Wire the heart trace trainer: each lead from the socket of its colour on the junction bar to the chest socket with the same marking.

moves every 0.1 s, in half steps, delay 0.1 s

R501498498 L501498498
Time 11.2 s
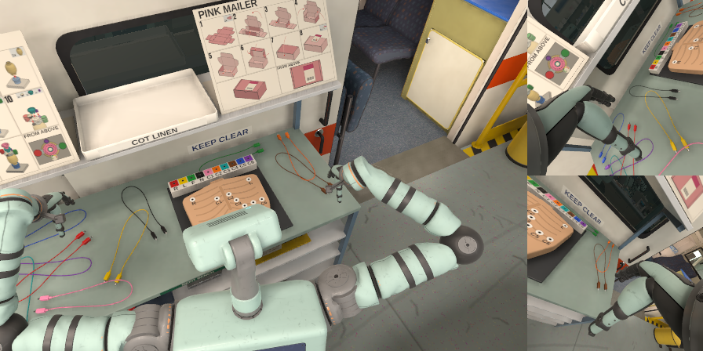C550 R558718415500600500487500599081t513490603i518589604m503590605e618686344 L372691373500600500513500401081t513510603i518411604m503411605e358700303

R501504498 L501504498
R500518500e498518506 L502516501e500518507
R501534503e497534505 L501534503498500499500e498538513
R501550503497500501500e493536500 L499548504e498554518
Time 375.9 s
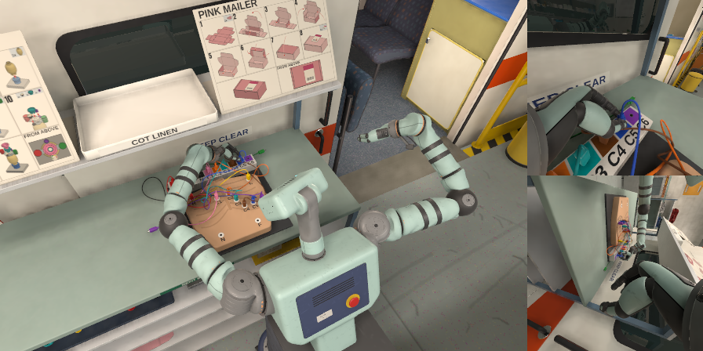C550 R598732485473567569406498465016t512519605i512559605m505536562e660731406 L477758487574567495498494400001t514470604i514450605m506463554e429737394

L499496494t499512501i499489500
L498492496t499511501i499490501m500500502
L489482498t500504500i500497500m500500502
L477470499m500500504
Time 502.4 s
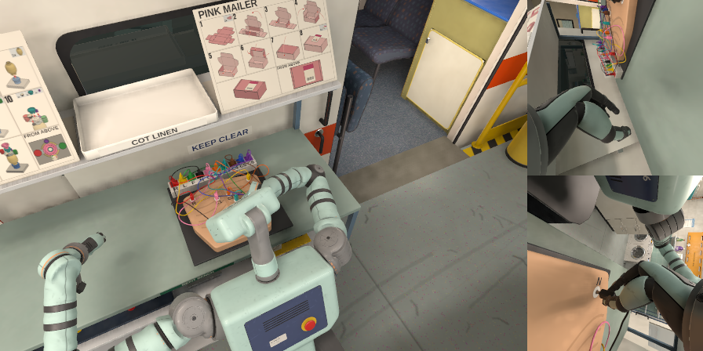C550 R465756400443576531460507409002t513529605i514549606m506538552e548748451 L371732376448573544435500424017t513481605i513441605m505464562e390736281

Rt503523490i503476489
Rt503525488i503473486
Rt504528487i505472485
Rt505533482i507467480
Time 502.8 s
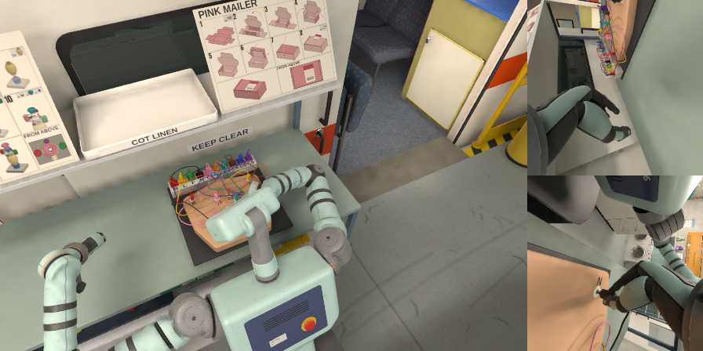C550 R465757400443577531460507409001t513530604i513549606m506538552e548748451 L371732377448573544435500424017t513481605i513441605m505464562e390736281

Rt507538477i509462474
R503500502t507539476i509462473
R503502502
R503504502
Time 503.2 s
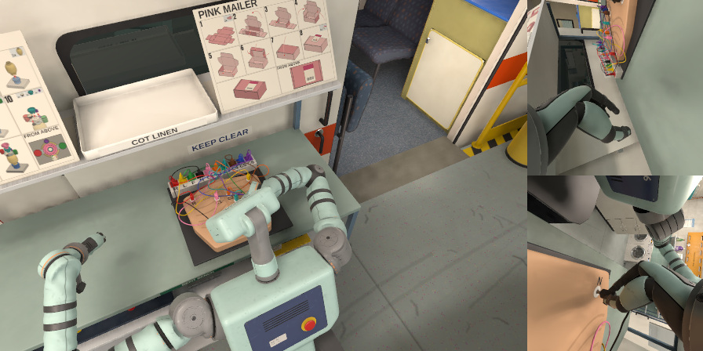C550 R465757400443576531460507409001t513530604i513549606m506538552e548748451 L371732376448573544435500424017t513481605i513441605m505464562e390736281

R503506502
R503508502
R502510504
R501512506501500498500
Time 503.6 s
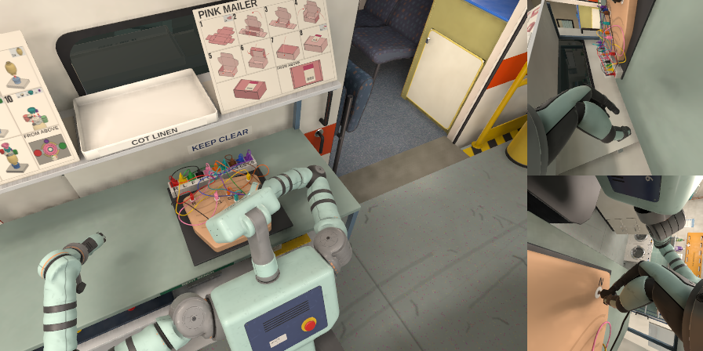C550 R465757400443576531460507409000t512531604i513549606m506538552e549749451 L371732376448573544435500424017t513481605i513441605m505464562e390736281

R503512507
R503512507
R501512506
hold
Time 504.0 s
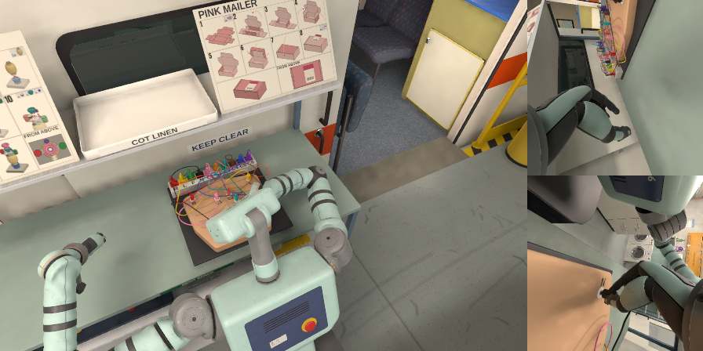C550 R465758400443576531460507409000t511532604i513551606m506538552e550749450 L372732376448573544435500424017t513481605i513441605m505464562e390736281

hold
hold
R497510508
R496512509
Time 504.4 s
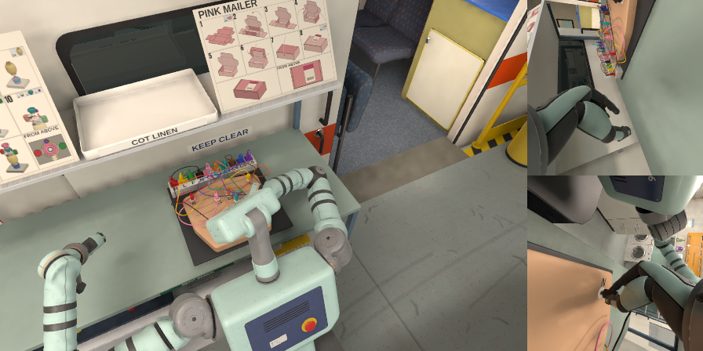C550 R465758400443576531460507409000t510533603i513551606m506538552e550750451 L372732376448573544435500424017t513481605i513441605m505464562e390736281

R497514508
R499516504
Rt506535477i510458472
R502508504
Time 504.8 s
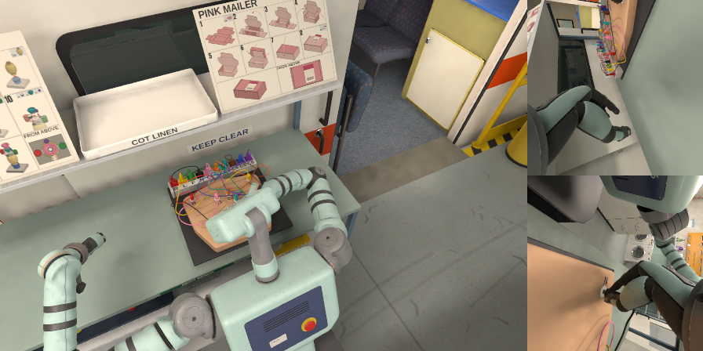C550 R465759401443576531460507409000t512534603i513552606m506538552e550751450 L371732376448573544435500424017t513481605i513441605m505464562e389736281

hold
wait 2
R501506503t504523488i506469485
Rt501506498i501492498
Rt500499500i500501500
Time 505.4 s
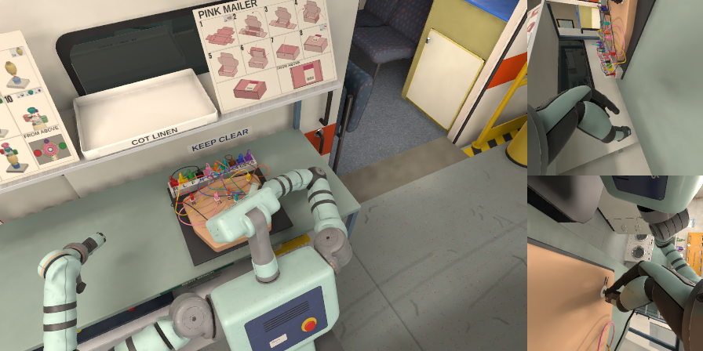C550 R465760401443576531460507409000t512534603i513553606m506538552e550751450 L371732376448573544435500424017t513481605i513441605m505464562e390736281

R501502503t500499500i500501500
R498490499t500498500i500501500
R498476496t500497500i500501499
R499468494t500494500i500502499m500500502
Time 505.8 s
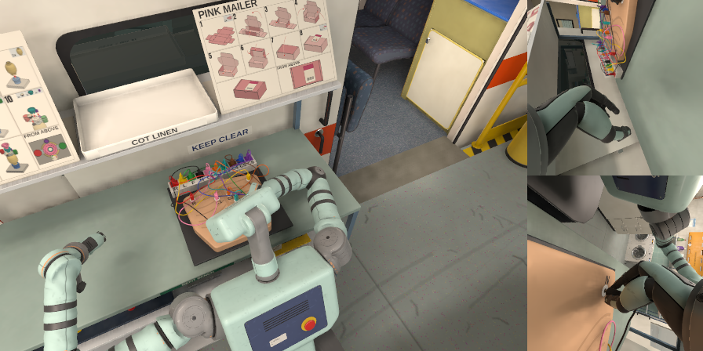C550 R465759401444577531460507409002t512532603i512556607m506538552e549750451 L371732377448573544435500424017t513481605i513441605m505464562e390736281

R499470494t501493501i500501499m500498504
R501482496t501494501i500499499m500498507
R501492498t501497501i500497500
Rm499500504
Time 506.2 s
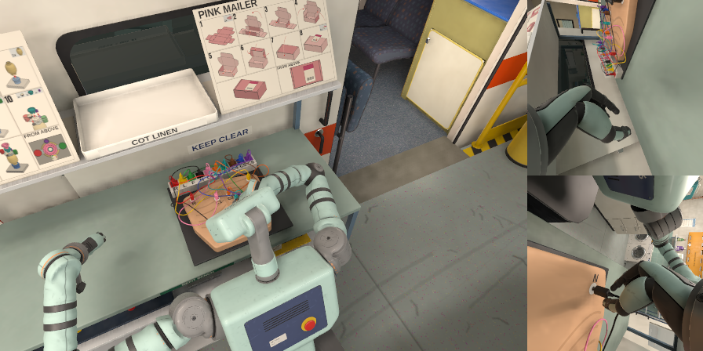C550 R464754400444577531460508409008t512526604i512557606m506537556e547745451 L371732376448573544435500424017t513481605i513441605m505464562e390736281

Ri500498500m499501504
Rm500500502
Rm500500502
Rt500502500i500496500m500500501
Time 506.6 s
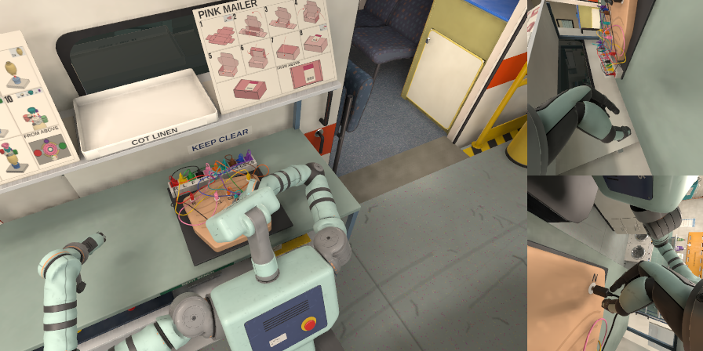C550 R464754400444577531460508409008t512525604i513554605m505536561e547745451 L371732377448573544435500424017t513481605i513441605m505464562e390736281

R502496497t500505500i501494500
R502492497
Rt500505500
Rt500503499i500496499
Rt501509497i502489496m500500498
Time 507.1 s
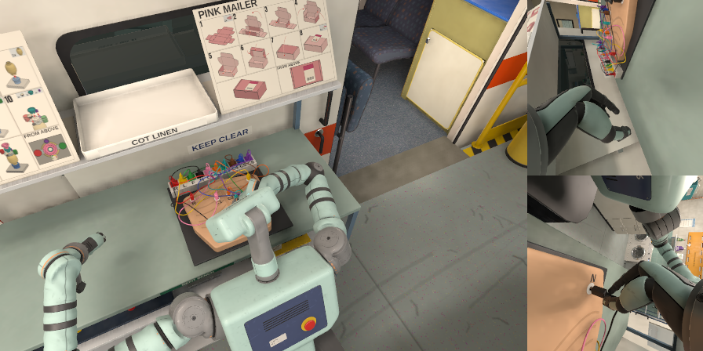C550 R464753400444577531460508409001t513529604i513549606m505536562e547744451 L371732377448573544435500424017t513481605i513441605m505464562e390736281

Rt500502499i500497499m500500501
R503500499t501507498i501493498m500500499
R503502499t501510497i502490496m500500497
R503504499t501511497i502489496m500500497
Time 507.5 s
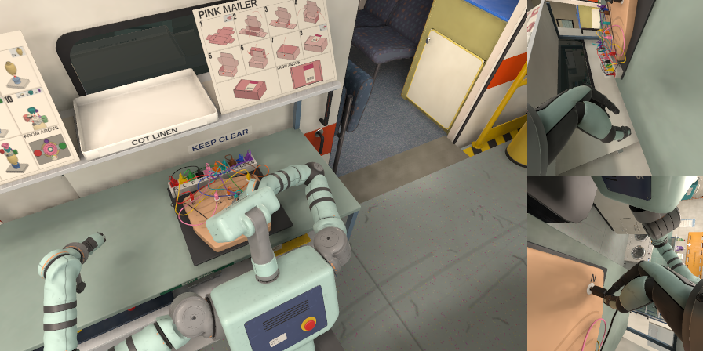C550 R464754400444577531460508409000t513531604i514546605m505536562e547745451 L371732377448573544435500424017t513481605i513441605m505464562e390736281

R503506499t501512496i502488495m500500497
Rt502513495i502488495m500500497
hold
Rm500500497
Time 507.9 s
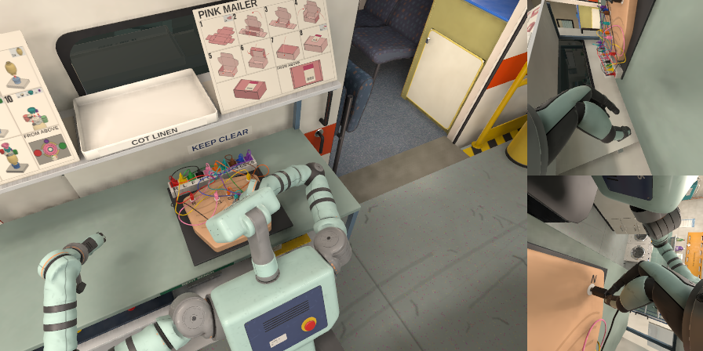C550 R464754400443576531460507409000t512532604i514546605m505537558e547745451 L371732376448573544435500424017t513481605i513441605m505464562e390736281

hold
Rt502511496i502489495m500500498
hold
Ri502489496m500500498
R502506501t502513495i502487495m500501498
R503508502t503516494i503484493
R503510502t503515494
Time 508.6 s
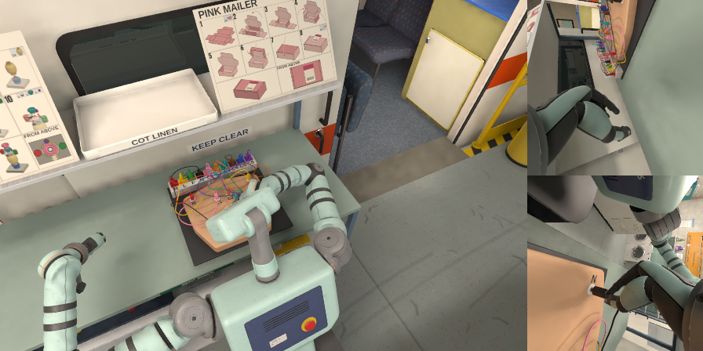C550 R464754400443576531460507409000t512532603i514546605m505537553e547745451 L371732376448573544435500424017t513481605i513441605m505464562e390736281

R501512503t503514495i503486494
Rt502512496i502487495
Ri502488495
Rt502510496
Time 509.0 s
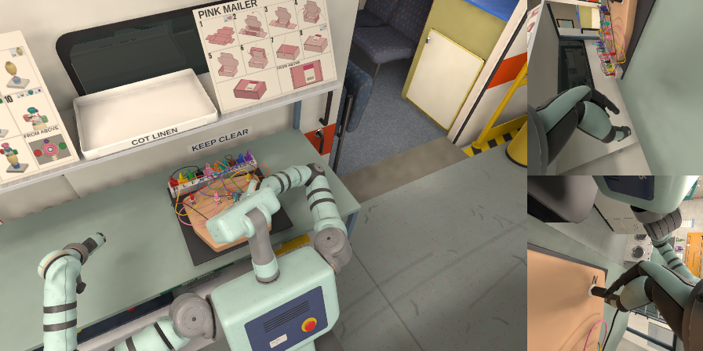C550 R464755400443576531460507409000t511533604i514545605m505538553e548746451 L371732376448573544435500424017t513481605i513441605m505464562e390736281

Rt503510497i502490497
Ri502490496
R502508501t503517493i503483492
Rt503520492i503481491
R503510502t503520491
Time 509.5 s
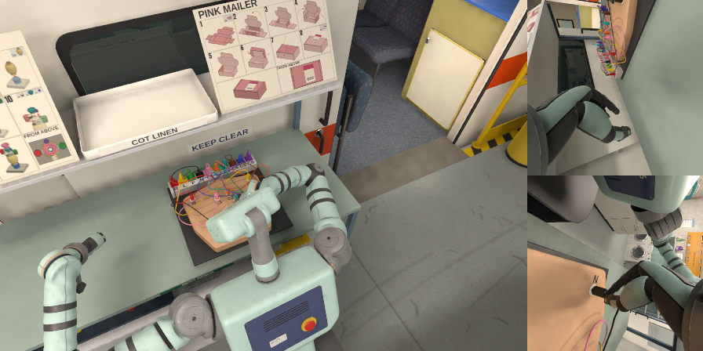C550 R464755400443576531460507409000t511533604i514545605m505538553e548746451 L371732376448573544435500424017t513481605i513441605m505464562e390736281

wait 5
R501506503t503513495i502487494m500500501
R501504503t502499499i500501499m500499504
R503500502t501488501i499512501m500500506
R504482501t501486501i499514501m500499504e497494501
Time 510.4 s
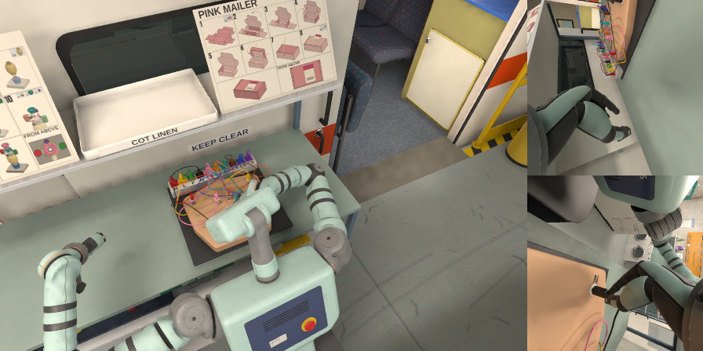C550 R464755400443576531460507409000t511532604i514545605m505537554e548746451 L371732376448573544435500424017t513481605i513441605m505464562e390736281

R507456500497502501500t501487501i499515501m500500502e497478501
R512426503487512501500t500494500i499507500m500500502e507460500
R517410511477520502500i500502500e523452498
R520426523467528502500i500499500m500500502
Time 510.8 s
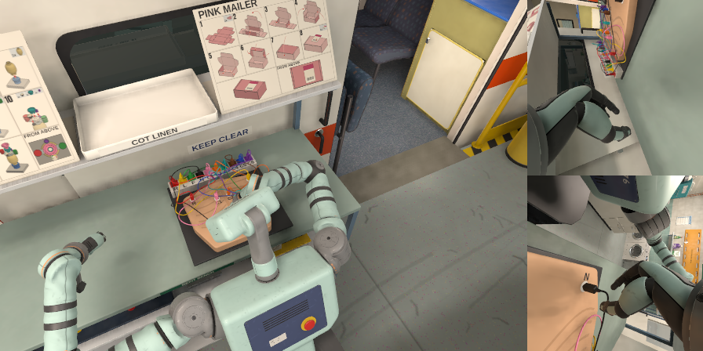C550 R465746401445578530456503410017t513519605i513561605m505537558e548740451 L371732377448573544435500424017t513481605i513441605m505464562e390737281

R524454533460532502500m500500502
R531474540459534504500i500499500
R535480545459536504500m500500502
R542484548460536502500
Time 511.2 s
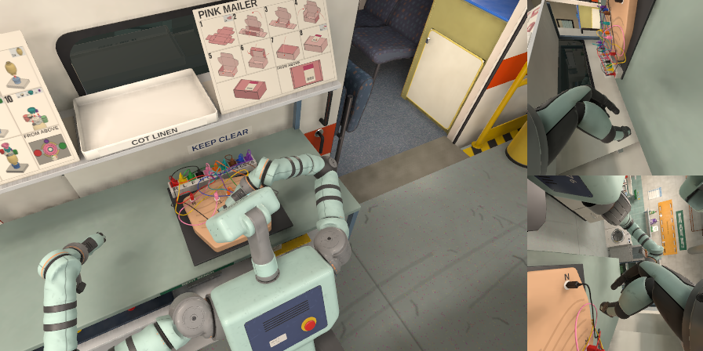C550 R470735407449584519437479425017t512519604i513560605m505537561e560737451 L371732377448573544435500424017t513481605i513441605m505464562e390736281

R550488548460536502500
R555492551460536502500
R560494555458536501500
R566496556460536499500
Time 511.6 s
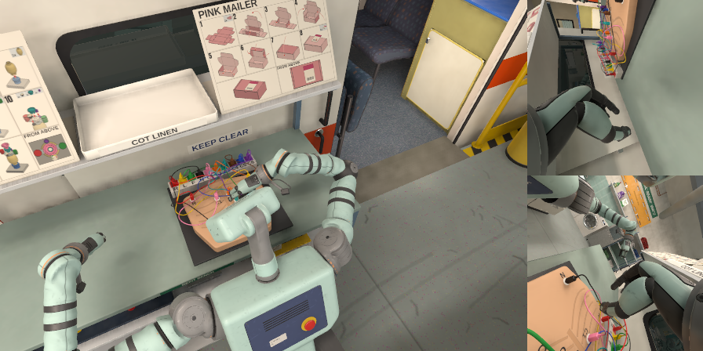C550 R480732418451587506421459455017t512519604i513560605m505537562e579740447 L371732376448573544435500424017t513481605i513441605m505464562e390737281

R571496560461536500500
R577498561463538501500
R581498562461538500500e591492429
R585498560461538500500e580494424
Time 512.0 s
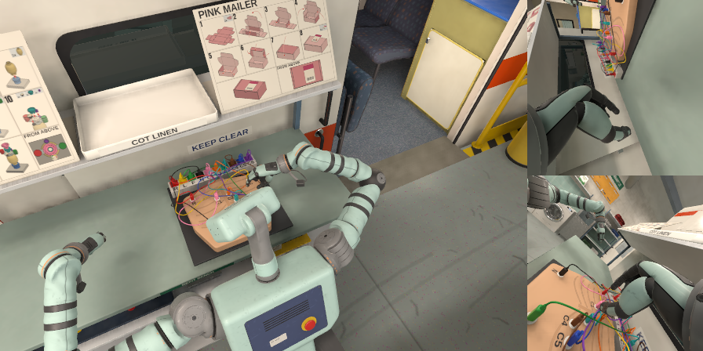C550 R495732431450587493414450492017t512519604i513560605m505537562e601740435 L372732377448573544435500424017t513481605i513441605m505464562e390737281

R587500561463538501500e564508434
R592500560463538501500e544538453
R597502560463540501500
R601500561464542500500
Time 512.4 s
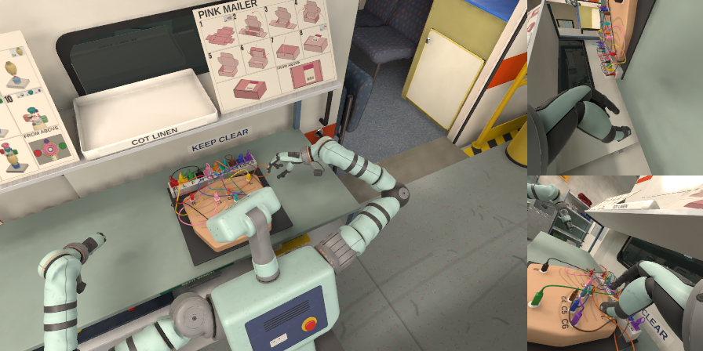C550 R514732444446582483418452531016t512519604i513560605m505537562e616743421 L372732376448573544435500424017t513481605i513441605m505464562e390737281

R602500557464542500500
R602500552466542501500
R601500551467542502500
R598502547466544504500
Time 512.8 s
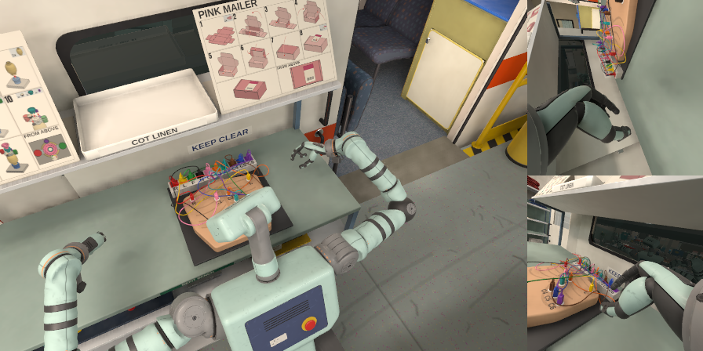C550 R538732458438575479437467570016t512519604i513560605m505537562e623753411 L372731377448573544435500424017t513481605i513441605m505464562e390737281

R595502542466544504500
R587502535469544503500
R579502529469544503500
R566500520473540504500
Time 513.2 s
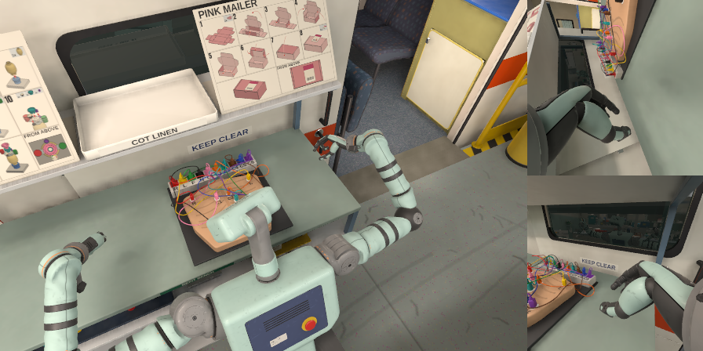C550 R555732466430569482461483590016t512519604i513560605m505537562e626754406 L372732377448573544435500424017t513481605i513441605m505464562e390737281

R550500512479534503500
R530500506484524502500
R516498501492514502500
R507498500497506501500
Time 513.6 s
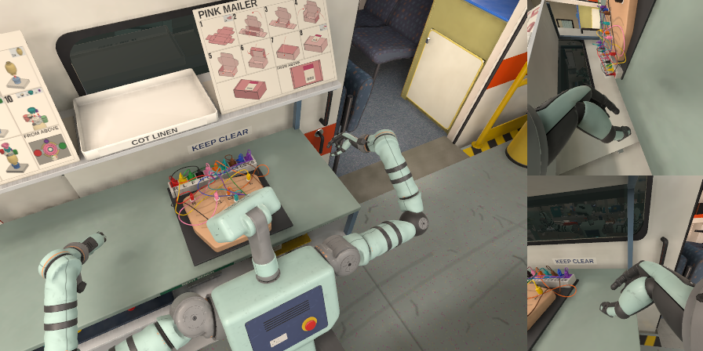C550 R565732470425565489484499599016t512519604i513560605m505537562e628753401 L372732377448573544435500424017t513481605i513441605m505464562e390737281

hold
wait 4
R499498497
hold
hold
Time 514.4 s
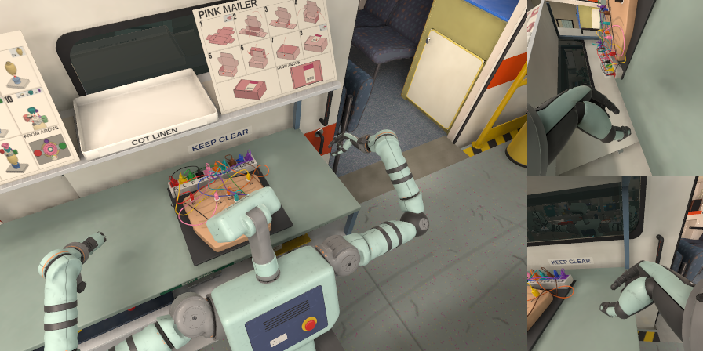C550 R566732470424564490487500599016t512519604i513560605m505537562e628753401 L372732377448573544435500424017t513481605i513441605m505464562e390737281

R501496496
hold
hold
hold
hold
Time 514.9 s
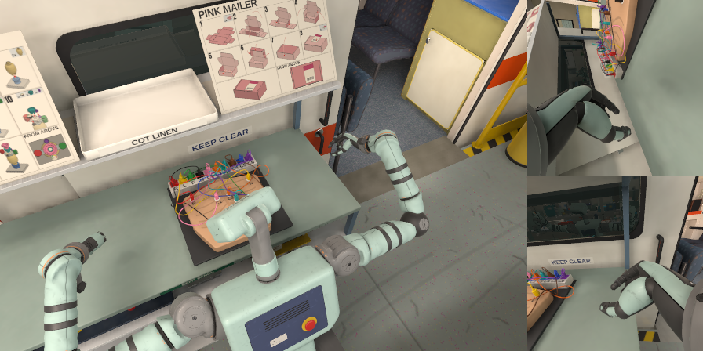C550 R566732470424564490487500599016t512519604i513560605m505537562e628753401 L372732377448573544435500424017t513481605i513441605m505464562e390737281

hold
hold
hold
hold
